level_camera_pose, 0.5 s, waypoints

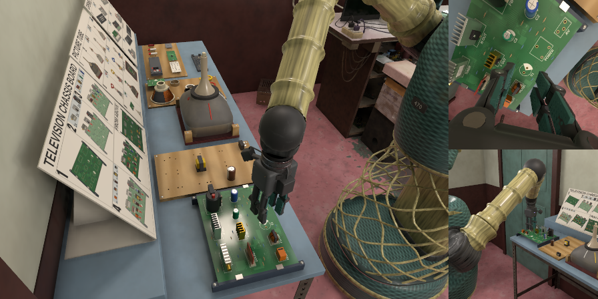R 112 567 451, -1 100 -1, 86 1 51, 38. Camera 658, 1 65 76, 100 -2 0
R528642363499600499586501551038

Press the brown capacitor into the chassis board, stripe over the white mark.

R517640387500600499531501595038
